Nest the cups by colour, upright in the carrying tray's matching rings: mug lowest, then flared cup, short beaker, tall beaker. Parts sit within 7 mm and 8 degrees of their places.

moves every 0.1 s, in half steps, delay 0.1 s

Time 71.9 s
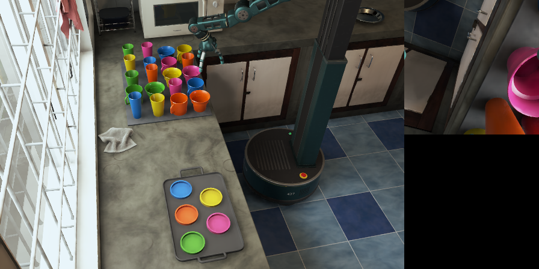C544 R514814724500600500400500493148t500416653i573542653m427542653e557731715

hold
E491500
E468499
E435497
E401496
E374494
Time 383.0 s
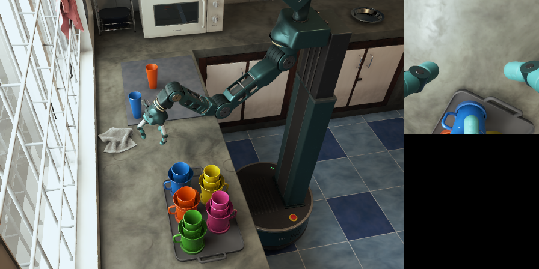C544 R456797561492600499598508516080t500452652i541524652m459524652e527780586

R438500630502528502500
R440500630500526502500
R440498630500526502500
R440498630500526502500
R442498630502526502500
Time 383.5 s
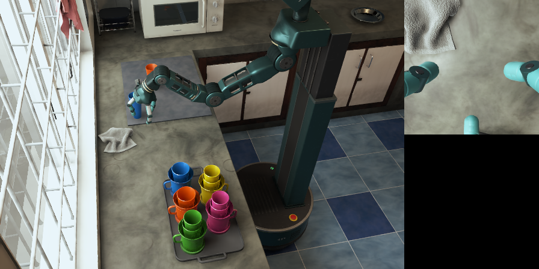C544 R439797598491600501599509489080t500452652i541524652m459524652e518775606

R446500630502526502500
R450500630500526502500
R456500624500522502500
R464498608500518502500
R474498582502514502500
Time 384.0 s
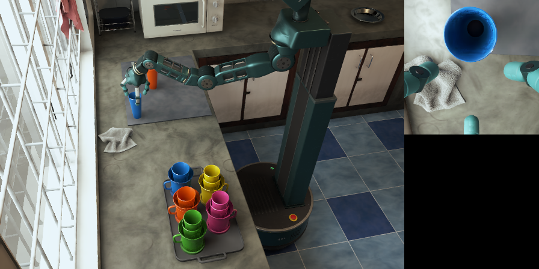C544 R427797630491600503595509469080t500452652i541524652m459524652e511763622

R484498552502510502500
R492500526
R498500510500502500500
hold
hold
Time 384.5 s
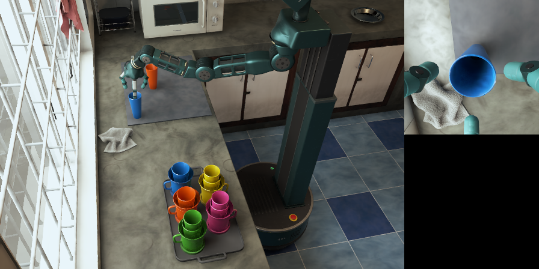C544 R425797638491600504593510464080t500452652i541524652m459524652e510758625

hold
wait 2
R502500498
R502502498
hold
hold
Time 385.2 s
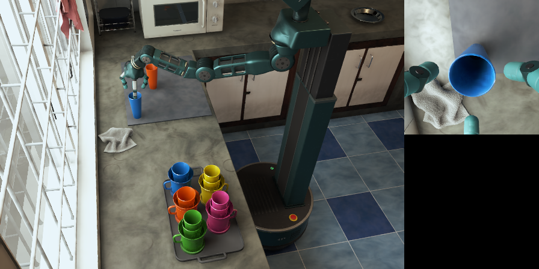C544 R425797637491600504593510465080t500452652i541524652m459524652e510759625

hold
R498514500500500502500
R496530502
R498546502
R498546500t500503500i498499500m502499500
R500538500t500508500i493496500m507496500
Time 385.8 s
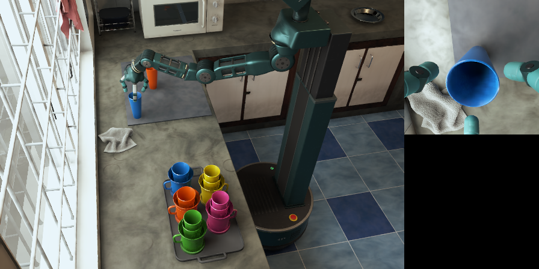C544 R424805638490599504593511464079t500452652i541524652m459524652e511762625

R500524500t500512500i490494500m510494500
Rt500512500i490494500m510494500
Rt500511500i490494500m510494500
Rt500502499i496498499m504498499
Rt500505498i492495497m508495497
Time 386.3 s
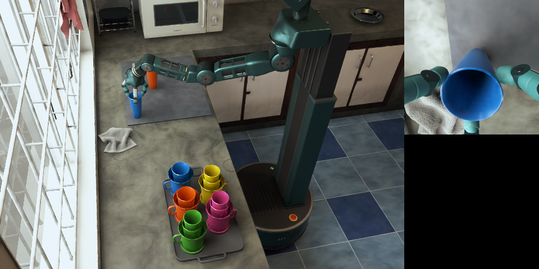C544 R424808638490599504593511465059t500463653i533519653m467519653e511763625

Rt500508497i488493496m512493496
Ri489494496
R500498498m511494497
R502490496i490494497
R504476488
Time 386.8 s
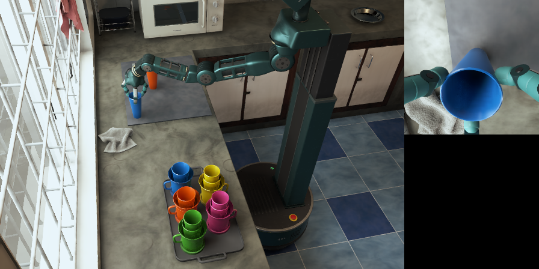C544 R424808637490599504593511464057t500463652i532518652m468519652e512763625

R510452466500496500500
R520430440500492500500
R530412414500486500500
R538404400500484498500
R544398396500484498500
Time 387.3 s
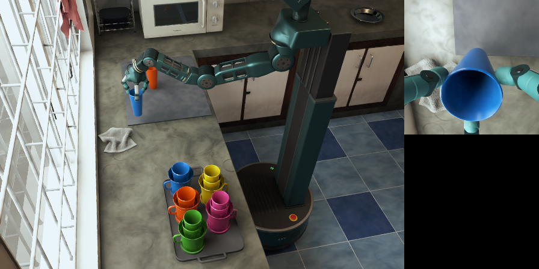C544 R429792624489599503595511471057t500463652i532518652m468519652e512765620

R546400396500484498500
R552410390500482498500
R558426384500480498500
R564454376500480498500
R566478372500478498500
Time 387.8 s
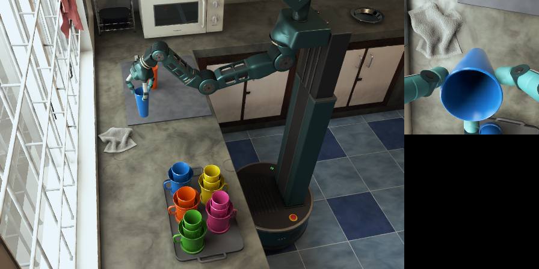C544 R444769592489599502599511488057t500463652i532518652m468519652e513760600

R568496370500476498500
R568498372500476498500
R570500372500476498500
R570500370498476500500
R570500370498476500500
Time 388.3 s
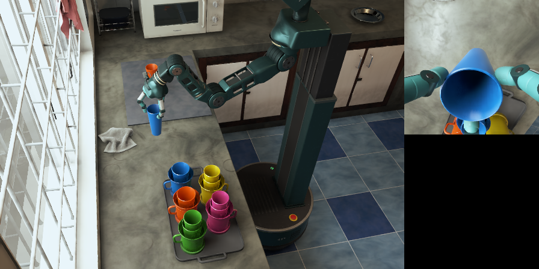C544 R462769559490599499599510509057t500463652i532518652m468519652e522764581

R568500372500474498500
R570500374500474498500
R570500378500476500500
R564498392500480500500
R556498412500484500500
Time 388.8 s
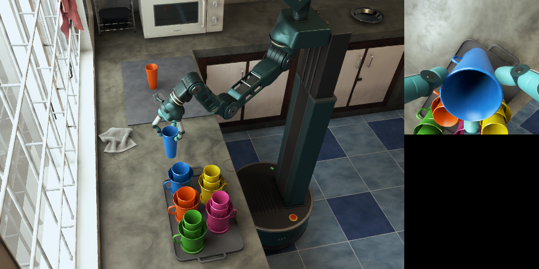C544 R478769529490600498595510529057t500463652i532518652m468519652e532763567

R540500440498488498500
R524500464498492498500
R510498484
hold
hold
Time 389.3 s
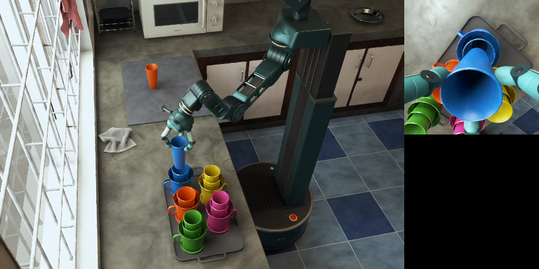C544 R486769518491600497593509536057t500463652i532518652m468519652e538761560

hold
Rm510493497
Rm510493497
R498500502m510493497
Rm510493497
Rm510492497
R500500502m510492497
Rm510492497
R500502502m510492497
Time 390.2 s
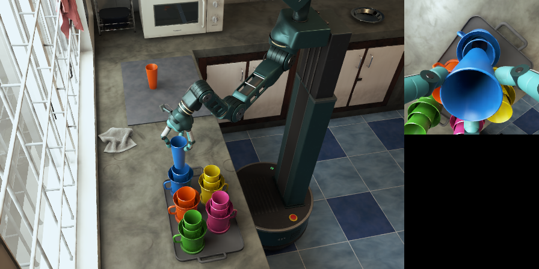C544 R485769518491600497593509536057t500463652i532518652m468519652e537761560

R504516500500500502500i491493498m510492497
R506536502i491493498m510492497
R506566500500500502500i491493498m510492497
R502590500i490493497m510492497
R500598500i490493497m510492497
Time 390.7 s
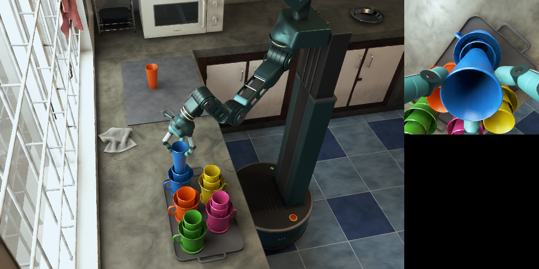C544 R486781518490599497593511536057t500463652i532519652m468519652e540771562

R498590502i490493497m510492497
R500572502i490493497m510492497
R500556502i490493497m510492497
R500536500i490493497m510492497
R500524500i490493497m510492497
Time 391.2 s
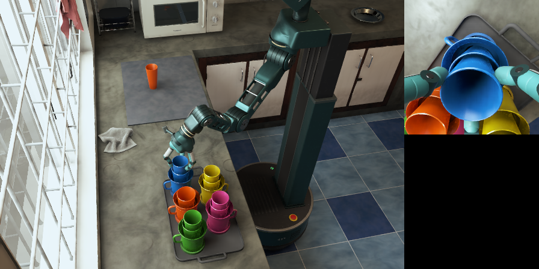C544 R486798518490599497593510536057t500463652i532519652m468519652e544781566

Ri490493497m510492497
R500504500i490493497m510492497
Ri491493497m510492497
Ri491493497m510492497
R500504500500500500500t500506499i493495498m507494498
R500502500t500502500i498498500m503498500
Rt500499500i501500500m499500500
R500500500t500499500i501501500m499501500
R500498500t500498500i502501500m498501500
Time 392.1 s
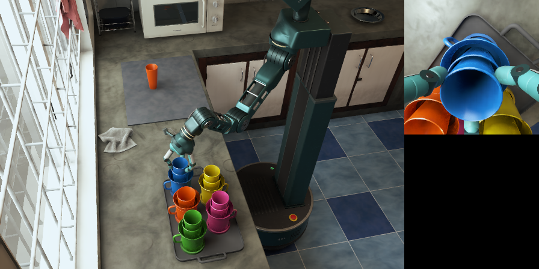C544 R486799518490599496593511536060t500461652i533519652m467519652e544782567

R500488500t500498500i502501500m498501500
R500476500t500494500i505503500m495503500
R500460502t500494500i505503500m495503500
R498450506t500498500i502501500m498501500
R488458520500504500500t500495500i505503500m495503500
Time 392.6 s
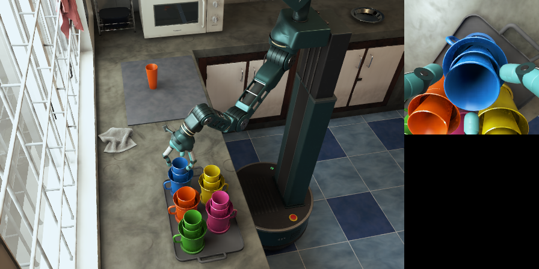C544 R486794518490599496593511536071t500456652i538522652m462522652e543780566

R478478540500508500500i504502500m496502500
R464494570500512500500
R452500598500516500500
R446500616500522502500
R448500626500524502500
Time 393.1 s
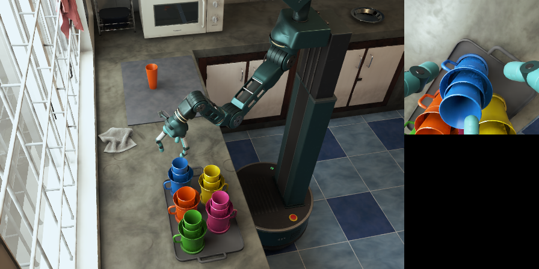C544 R476790538489599497596512524079t500452652i542524652m458524652e536780574

R452500630500524502500
R454500632500524500500
R456500632500524500500
R458500634500526502500
R460502634502526502500
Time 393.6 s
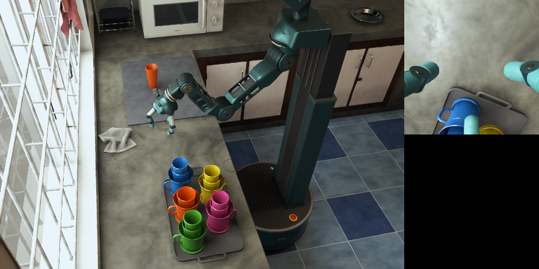C544 R464789572487599499599513503080t500452652i542524652m458524652e529785591

R462500634502526502500
R462500634502524502500
R462500634500526502500
R462502632500526502500
R462502632500526502500
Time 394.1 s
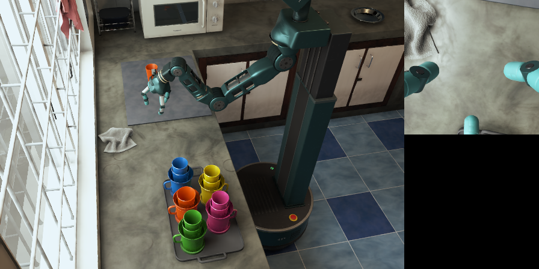C544 R454790607486599502597514480080t500452652i542524652m458524652e523784609

R462506634502524502500
R462508634502524502500
R464512634502522502500
R466512636502522502500
R470514636502522502500
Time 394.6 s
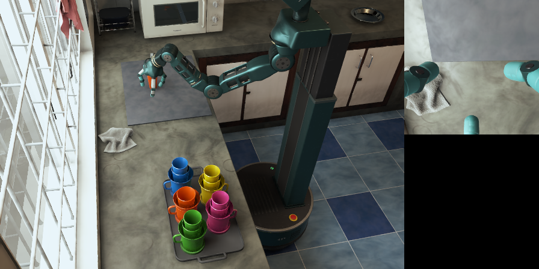C544 R445792641486599506591515460080t500452652i542524652m458524652e519780627

R472514636500522502500
R476514636500522502500
R480514638502522502500
R484514636502520502500
R488512632502518502500
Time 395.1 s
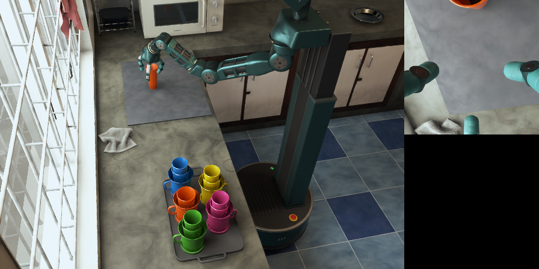C544 R439796677487599509581515444080t500452652i542524652m458524652e518770644

R494510616502516502500
R498510594502514502500
R500506564502510502500
R500502540
R500500518502502502500
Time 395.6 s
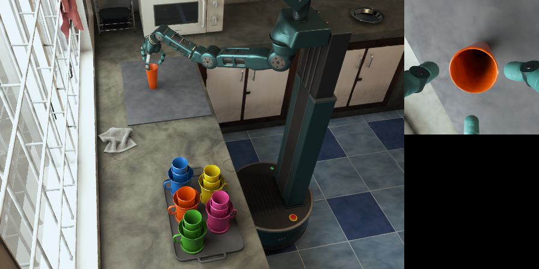C544 R439798699487599510575516436080t500452652i542524652m458524652e518759655

hold
hold
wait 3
R500500498
hold
hold
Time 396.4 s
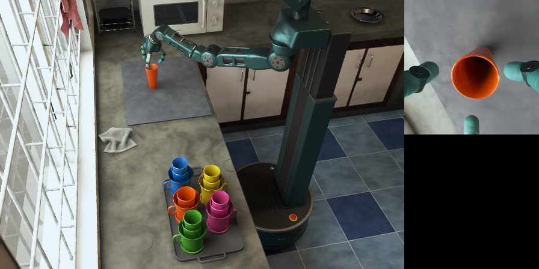C544 R438798699487599511574517435080t500452652i542524652m458524652e518759655

hold
R500516500
R500532502
R502544502
R500542502t500503500i498499500m502499500
R500534500t500508500i493496500m507496500
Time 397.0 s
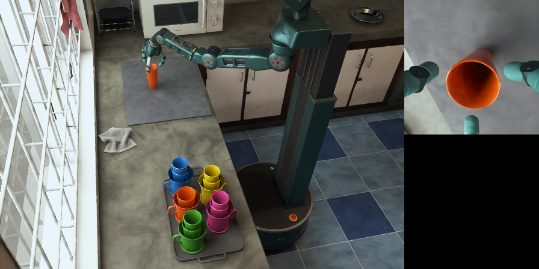C544 R439806700487599511574517435079t500452652i541524652m459524652e519762655

R500522500t500512500i490494500m510494500
Rt500512500i490494500m510494500
Rt500510500i490494500m510494500
R500500500t500502499i496498499m504498499
Rt500505498i492495497m508496497
Rt500508497i488493496m511493496
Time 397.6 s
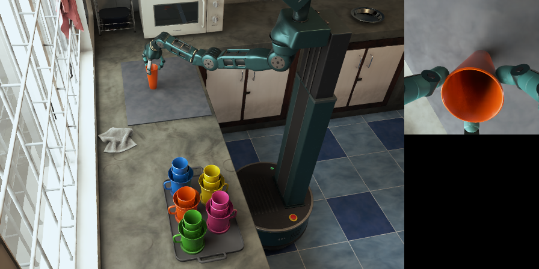C544 R439809700487599511574517435058t500463652i533519652m468519653e519763655

hold
R500498498i489494497
R498488494
R496476486500498500500
R486452462500494500500
R478432436500490500500
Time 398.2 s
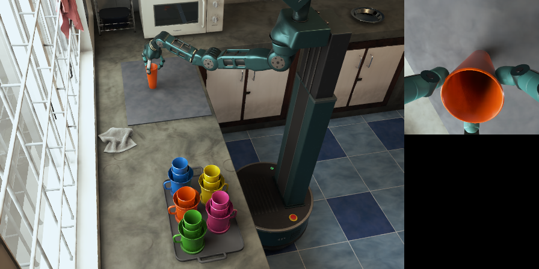C544 R438806698487599511575517436057t500464652i532519652m468518652e518763653

R472414412500486500500
R472408398500482500500
R474402392500482500500
R478400392500482498500
R482400392500482498500
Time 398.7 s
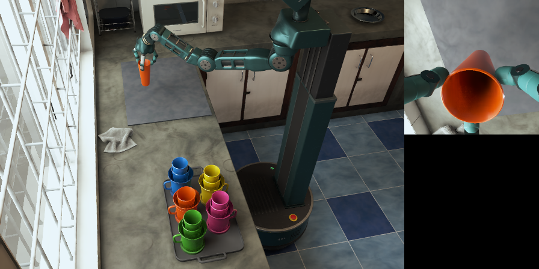C544 R432786677485598510582518446057t500464652i532519652m468518652e513758644

R484404388500482500500
R486416380498480500500
R488432372498478500500
R494460364500478498500
R498484360500478500500
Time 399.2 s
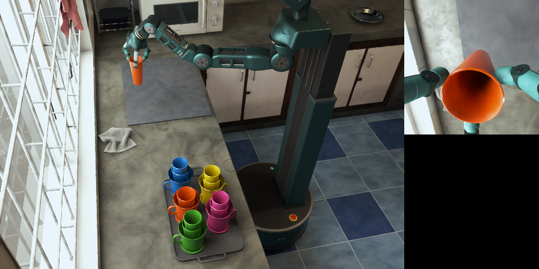C544 R428763647484599507590517461057t500464652i532519652m468518652e508745630

R504496358500476500500
R508500358498476500500
R514500358498476498500
R520500358500476498500
R526500358500476500500
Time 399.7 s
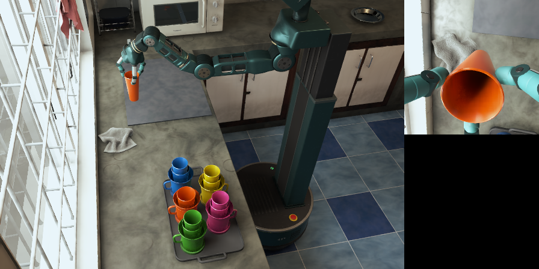C544 R429761606484599503597516482057t500464652i532519652m468518652e509746607

R528500360498476500500
R534502362498474500500
R538500362500474500500
R544500364500476500500
R548498366498476498500
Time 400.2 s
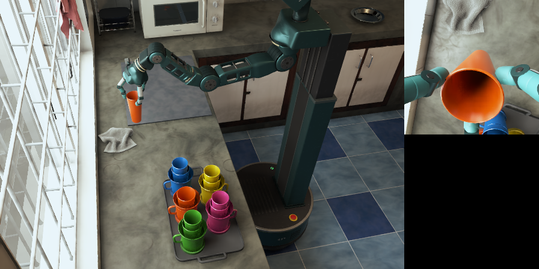C544 R438761570483599500598517505057t500464652i532519652m468518652e514748588

R554500368498476498500
R558500368500476500500
R564500372500476500500
R568498374498476500500
R572498378498476500500
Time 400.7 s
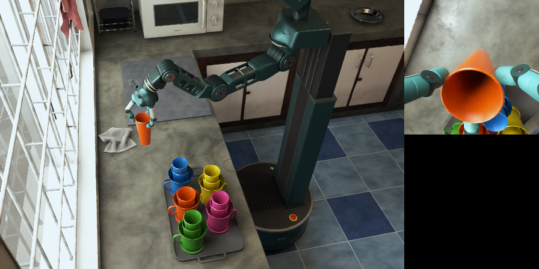C544 R453761536485599496595516525057t500464652i532519652m468518652e523746571

R576500380500476500500
R582500382500476500500
R586500386500476500500
R590504392498476500500
R592512398498476498500
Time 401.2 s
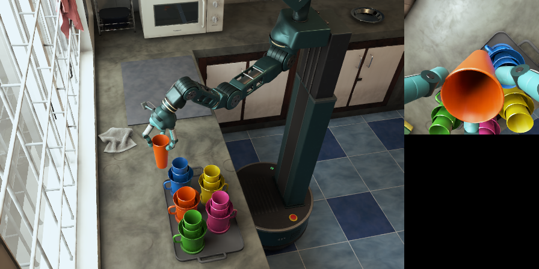C544 R471761508486599493589516543057t500464652i532519652m468518652e533744559

R584528412500480498500
R570538430500484500500
R550538454500488500500
R532526472498492500500
R514512488
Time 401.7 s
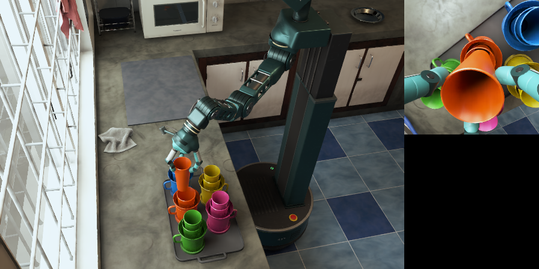C544 R492769487487599491580516558057t500464652i532519652m468518652e546748550

hold
hold
hold
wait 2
R498498502
hold
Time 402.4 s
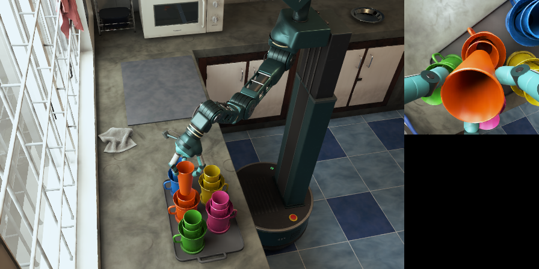C544 R493770486488599490580516558057t500464652i532519652m468518652e546748550

hold
Ri489493496
hold
R502508500502500500500
R504524502
R506550502502500498500i490493497
